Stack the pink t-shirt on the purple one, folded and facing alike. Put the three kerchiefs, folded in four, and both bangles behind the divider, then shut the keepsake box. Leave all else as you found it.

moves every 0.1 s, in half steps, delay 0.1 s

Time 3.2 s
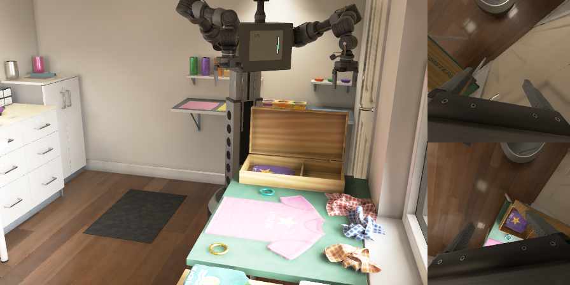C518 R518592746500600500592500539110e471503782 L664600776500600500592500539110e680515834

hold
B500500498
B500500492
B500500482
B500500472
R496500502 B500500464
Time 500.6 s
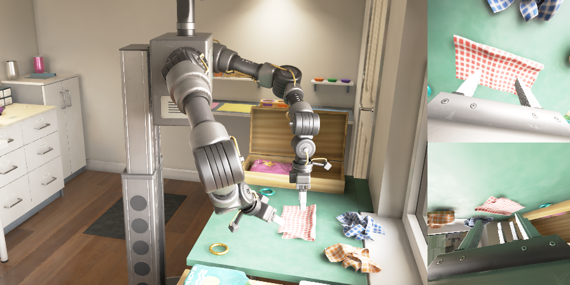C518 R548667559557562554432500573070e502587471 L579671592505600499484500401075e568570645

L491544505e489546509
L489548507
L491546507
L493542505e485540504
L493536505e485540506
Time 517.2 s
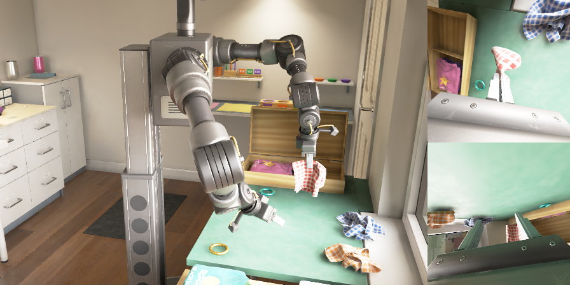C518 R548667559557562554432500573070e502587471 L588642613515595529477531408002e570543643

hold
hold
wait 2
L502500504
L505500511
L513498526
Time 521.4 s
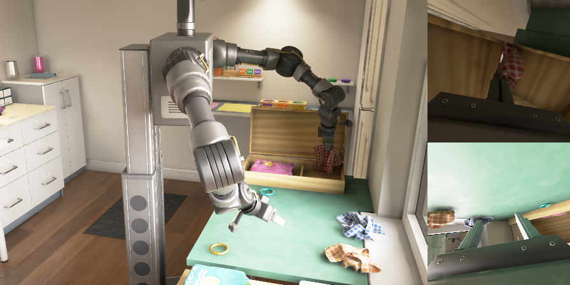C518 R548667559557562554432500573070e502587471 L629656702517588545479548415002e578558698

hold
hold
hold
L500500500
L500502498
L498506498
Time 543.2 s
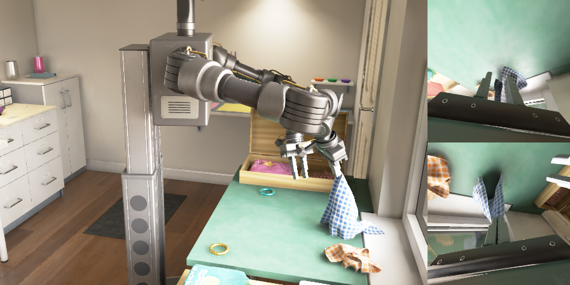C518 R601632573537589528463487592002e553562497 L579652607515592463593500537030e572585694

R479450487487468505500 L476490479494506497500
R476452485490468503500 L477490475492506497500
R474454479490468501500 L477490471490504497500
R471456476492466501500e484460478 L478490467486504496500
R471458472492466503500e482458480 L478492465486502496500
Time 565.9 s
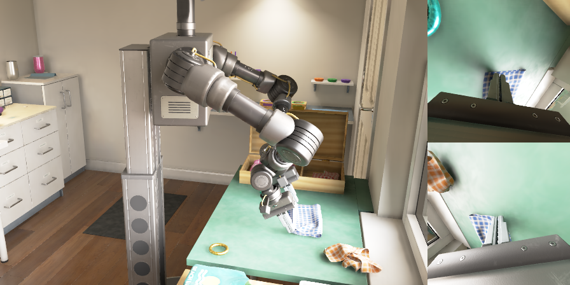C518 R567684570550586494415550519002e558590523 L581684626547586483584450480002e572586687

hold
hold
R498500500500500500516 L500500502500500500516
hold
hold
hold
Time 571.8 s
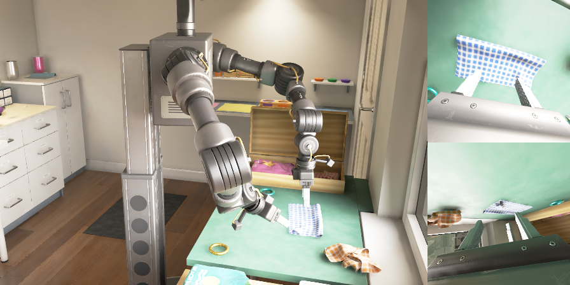C518 R553667558562562548439500579070e506589473 L583670597506600498482499402075e571569650

L502498498500504500500
hold
L500500502
hold
hold
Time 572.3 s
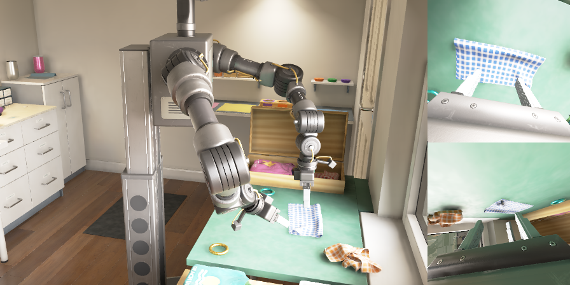C518 R553667558563562547440501580070e505589472 L584670596505600498477500403075e570570648

L500506500500498500500
L500512502
L502526502500498500500
L502538502500496500500
L502548502e482550498
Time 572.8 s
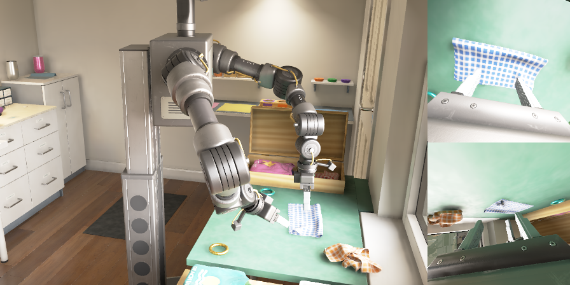C518 R553667558563562547440501580070e505589472 L584674596505600499479500402075e570571648

L502546504500496500500
L501546506500496500500
L502540502
L500532500
L498522500
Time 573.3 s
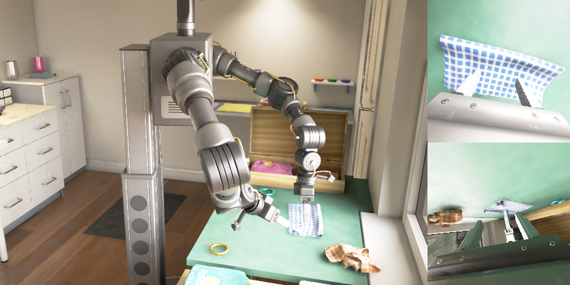C518 R553667558563562547440501580070e505589473 L584685597505600499482500402075e566582647

L500512500e494518501
L500508500500498500500e494516503
hold
hold
hold
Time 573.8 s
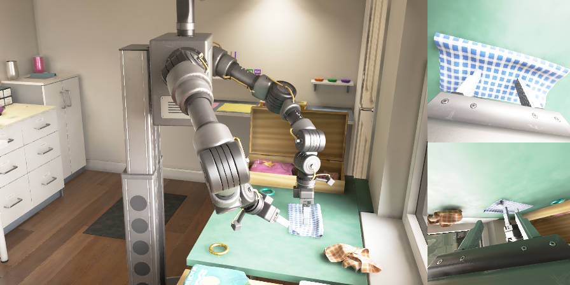C518 R553667558563562547440501580070e505589473 L584687597505600499482500402075e564585646

L500504502500500500497
hold
hold
L500504500500500500497
hold
L500504500500500500497
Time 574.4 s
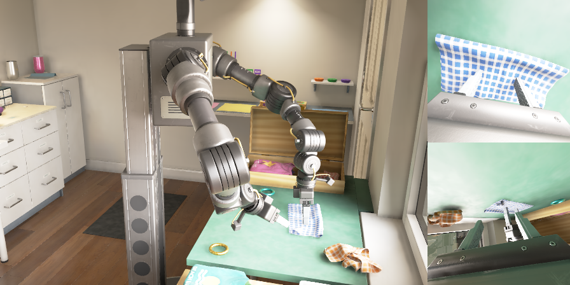C518 R553667558563562547440501580070e505589473 L584687597505600499482500402070e564585646

hold
L500504502500500500497
hold
L500504502500500500497
hold
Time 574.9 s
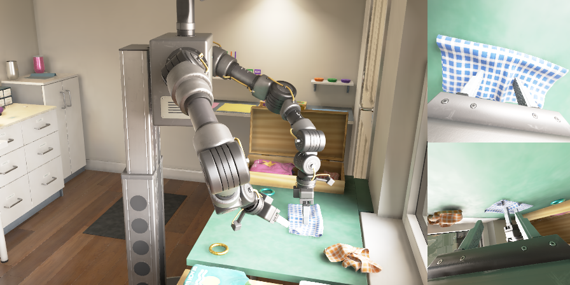C518 R553667558563562547440501580070e505589473 L584687597505600499482500402062e564585646

L500504500500500500497
hold
L500504500500500500497
hold
L500504502500500500497
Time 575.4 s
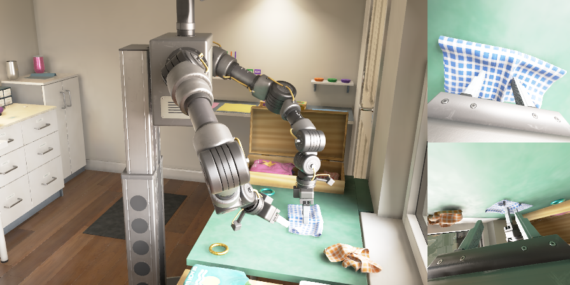C518 R553667558563562547440501580070e505589473 L584687597505600499482500402057e564585646

hold
L500504502500500500497
hold
L500504500500500500497
hold
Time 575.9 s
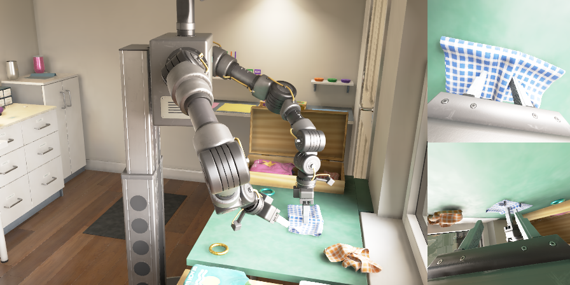C518 R553667558563562547440501580070e505589473 L584687597505600499482500402049e564585646

L500504500500500500497
hold
L500504502500500500497
hold
L502504502500500500497
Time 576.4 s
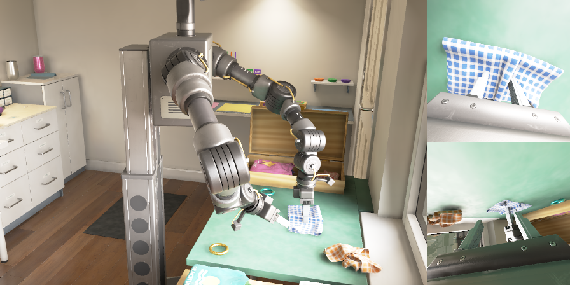C518 R553667558563562547440501580070e505589473 L584687597505600499482500402044e564585646

hold
L500504500500500500497
hold
L500504500500500498497
hold
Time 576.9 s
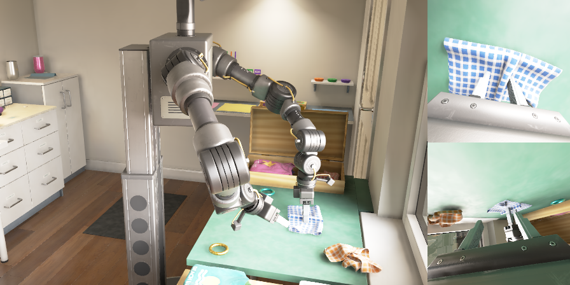C518 R553667558563562547440501580070e505589473 L584687597505600499482500402038e564585646

L500504502500500500497
hold
L500504502500500500497
hold
L500504502500500500497
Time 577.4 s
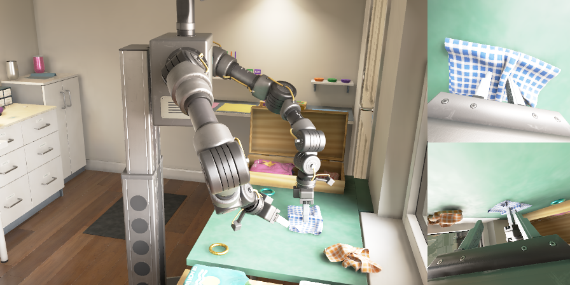C518 R553667558563562547440501580070e505589473 L584687597505600499482500402031e564585646

hold
L502504502500500500497
hold
L500504502500500500497
hold
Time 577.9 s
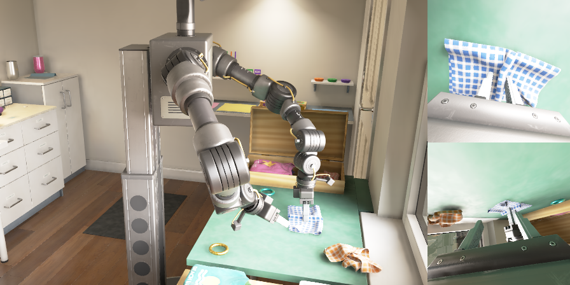C518 R553667558563562547440501580070e505589473 L584687597505600499482500402027e564585646

L500504502500500500497
hold
L500504502500500500497
hold
L500504500500500500497
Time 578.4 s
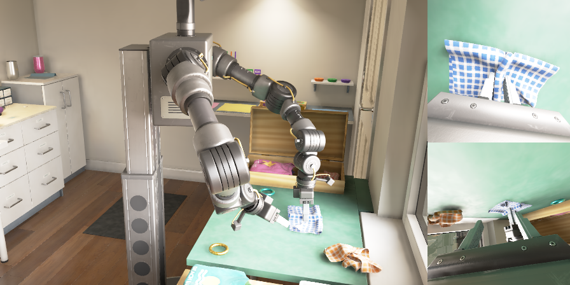C518 R553667558563562547440501580070e505589473 L584687597505600499482500402020e564585646

hold
L500504500500500500497
hold
L500504502500500500497
hold
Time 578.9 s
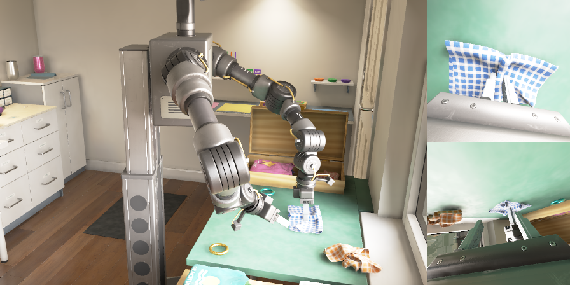C518 R553667558563562547440501580070e505589473 L584687597505600499482500402015e564585646

L500504502500500500497
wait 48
L500504500500500500507
hold
hold
hold
hold
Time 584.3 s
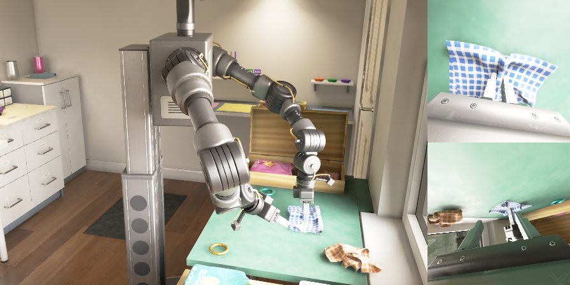C518 R553667558563562547440501580070e505589473 L584687597505600499482500402018e564585646

hold
L500504500498500500500
L500502500494500501500
L500502500488500503500
L500500500479500506497
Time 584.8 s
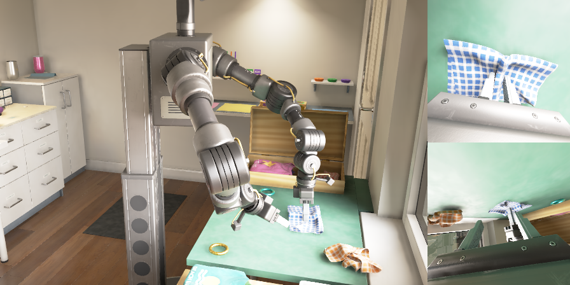C518 R553667558563562547440501580070e505589473 L584687597504600497482497402020e564585647

L500500498471500509500
L500500498467502508500
L498498498467502508500
L498498496467502508500
L498498496469500508500
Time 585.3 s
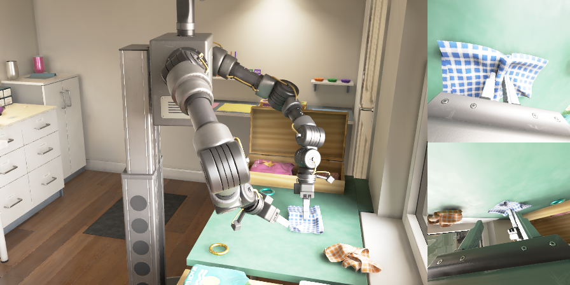C518 R553667558563562547440501580070e505589473 L584686596498596473482473405017e569587664

L498500498477500507500
L500500500485500504503
hold
hold
hold
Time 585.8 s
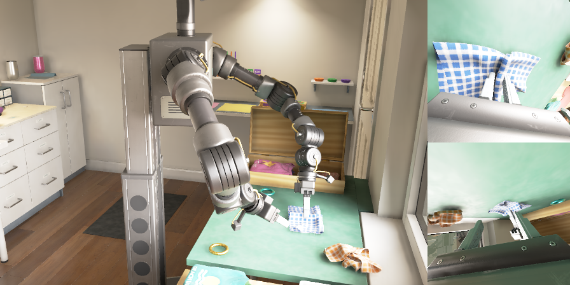C518 R553667558563562547440501580070e505589472 L584685596495591460483460410019e570590674

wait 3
L500504500500500500490
L500506500500500500490
L498508500500500500491
L498504500500500500495
L498506502
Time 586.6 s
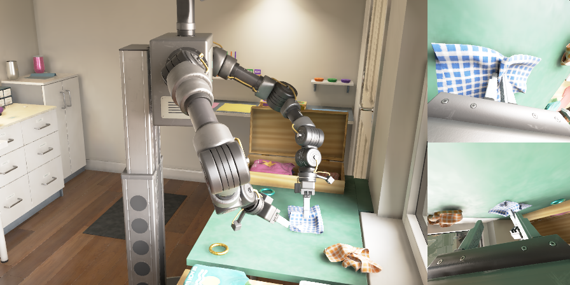C518 R553667558563562547440501580070e505589473 L584686596494591460484459410009e570590674

hold
hold
L500504500
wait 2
L500502500
L500500500502500500500
L500494500508500499500
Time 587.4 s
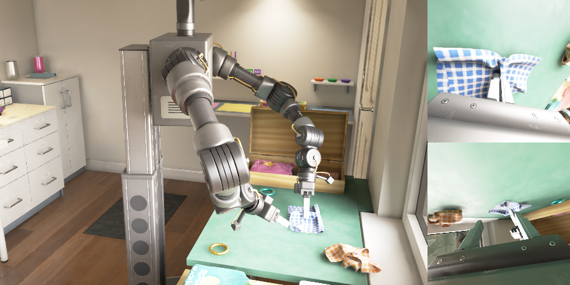C518 R553667558563562547440501580070e505589473 L584686596494591460484459410003e569591674

L500486502513500495500
L500478500517500494500
L500476500519500494500
L500474500519500496500
L500474502519500496500
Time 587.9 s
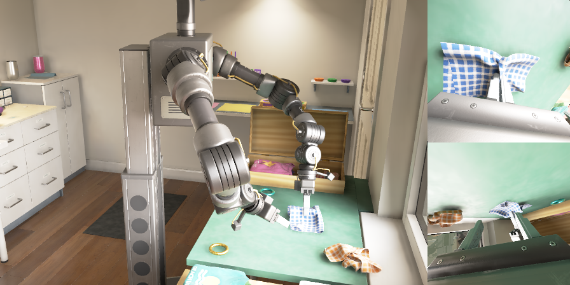C518 R553667558563562547440501580070e505589472 L584683596497595470483470406003e571586669

L502472502519498494500
L500470502521498494500
L500470502521500494500
L500470502521500494500
L500474502519500496500
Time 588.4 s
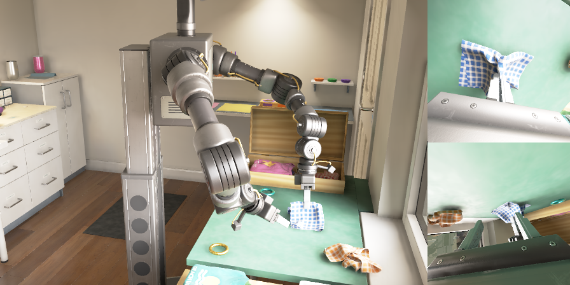C518 R553667558563562547440501580070e505589473 L584675597502599488482489402003e571578657

L500476502517500496500
L500484502512500497500
L500490502
hold
hold
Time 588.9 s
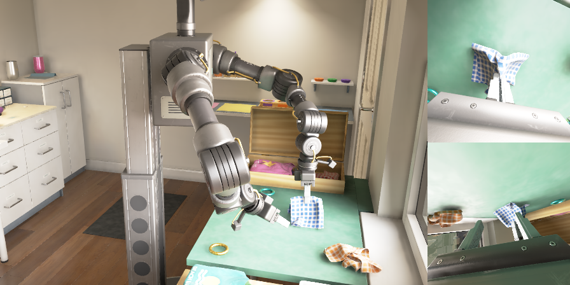C518 R553667558563562547440501580070e505589473 L584670597505600498482499402003e570574651

hold
hold
L500498500
L500494500502500498500
L502488502
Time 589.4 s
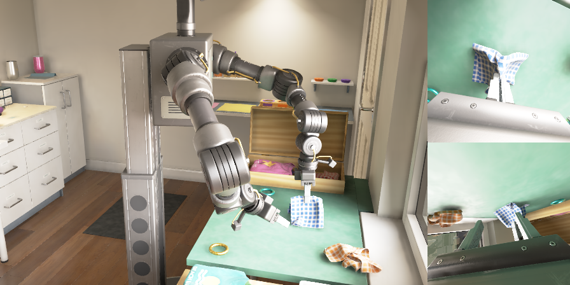C518 R553667558563562547440501580070e505589473 L584670597505600499482499402003e570574651

L500480502
L502472502502500500500
L500466502504502500500
L502462502506502499500
L502460504506502499500
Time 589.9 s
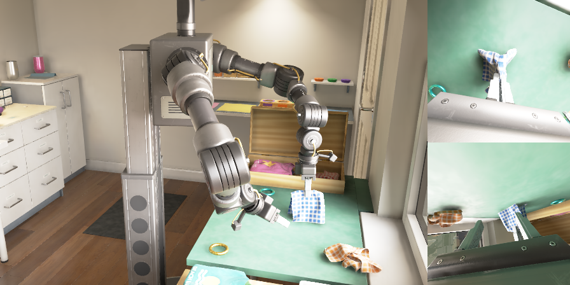C518 R553667558563562547440501580070e505589473 L585664597506600501481502402003e571571651

L502460504504502498500
L503460506504502498500e506458497
L505462513506502499500e505450491
L508464519510502499500e501454490
L509466527512502499500e500456496
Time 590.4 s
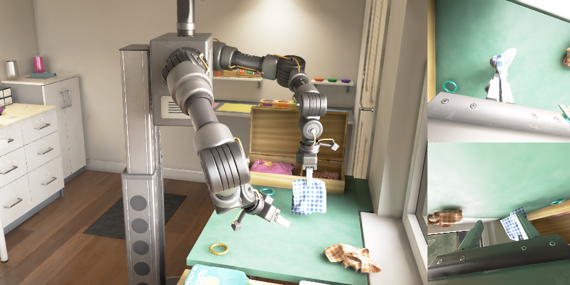C518 R553667558563562547440501580070e506589473 L586653600507599507480508402003e573559649

L514468536512502497500e504456496
L515468544514504498500e502450502
L516470548514504498500e504450500
L516468548514504498500e504454504
L516472548515502496500e502458504
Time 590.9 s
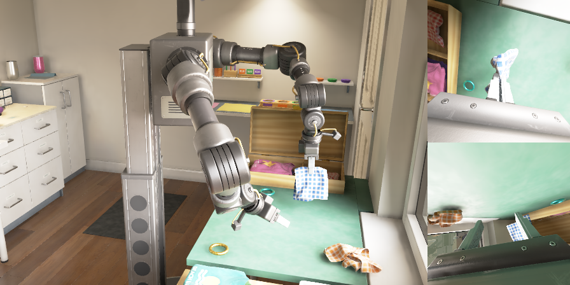C518 R553667558563562547440501580070e505589473 L590645611510598518477520405003e573547650

L518476550514502498500e501462506
L521480557512502497500e504464517
L525488563508502499500
L526492568506500499500
L528496570506500499500
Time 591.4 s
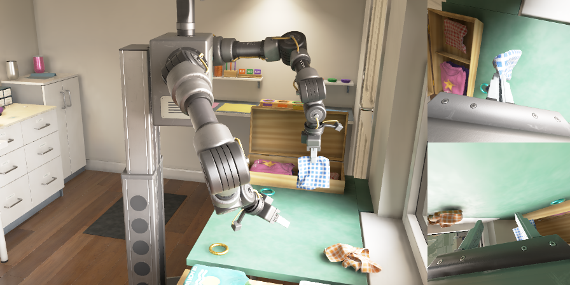C518 R553667558563562547440501580070e505589473 L595641624512596526476528407003e574540653

L528496572506500499500
L528496572506500499500
L528496572506500499500
L528496570504500498500
L528498572504500498500
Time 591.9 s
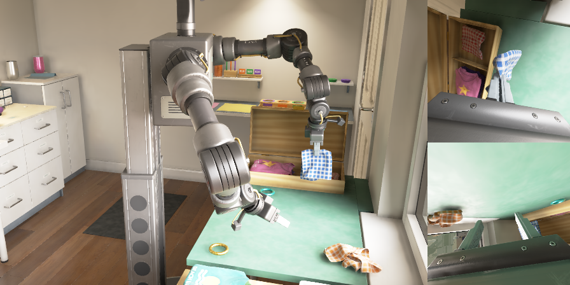C518 R553667558563562547440501580070e505589473 L602640642513594531477533409003e577539665

L528498570504500498500
L528498572506500499500
L528498570
L526502568504500498500
L525504563504500498500
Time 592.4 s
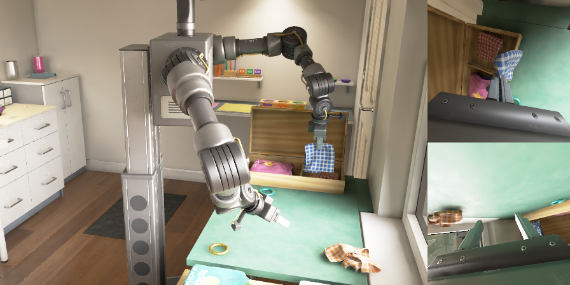C518 R553667558563562547440501580070e505589473 L609640661514593535477537410003e579537680

L523508565506498499500
L523508563506500499500
L523510561504500498500
L523510561504500498500
L521510561504500498500
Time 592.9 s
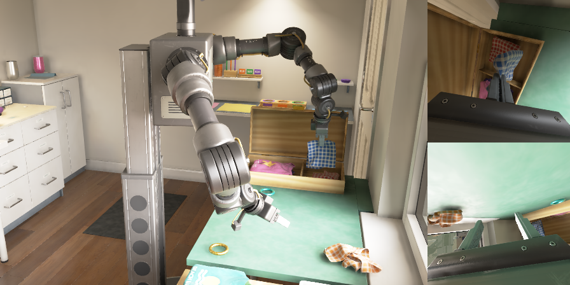C518 R553667558563562547440501580070e505589473 L615642676515591538478541411003e579539686

L521510561504500498500e500520538
L523510561504500496500e500526538
L523510561506500497500
L521510559
L520510555504500498500e496518532
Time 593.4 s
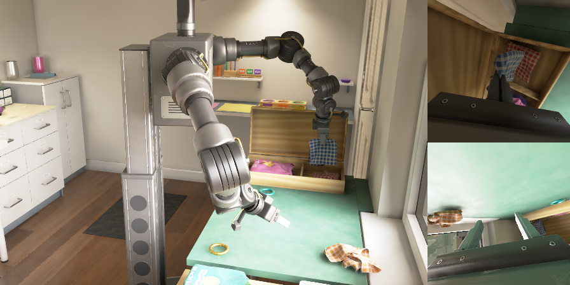C518 R553667558563562547440501580070e505589473 L620644691516589542478545413003e579543695

L518514550504500498500e496526532
L513518540e497524522
L511522529502500500500e499520508
L506526519502500500500e500524502
L503526512502500498500e499532506
